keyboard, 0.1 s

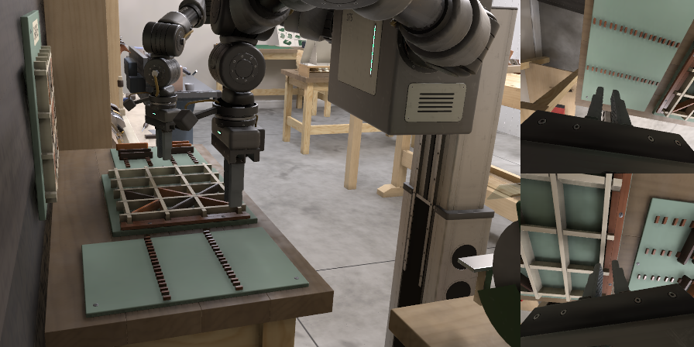R -231 382 1342, 1 100 -1, -62 1 79, 18. L -32 302 825, 0 100 0, -33 0 95, 15. Camera 437, 1 30 95, 100 -4 0

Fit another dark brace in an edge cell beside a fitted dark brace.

R> a14 f1 w19 e3
